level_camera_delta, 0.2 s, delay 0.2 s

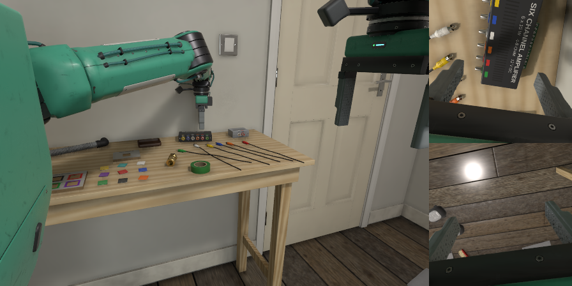R 228 86 346, 0 100 0, -33 0 94, 110. L -54 250 1043, -1 100 -1, -8 1 100, 91. Camera 324, 0 31 95, 100 0 0

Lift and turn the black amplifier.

R500500500500500500500 L471533498501500499500
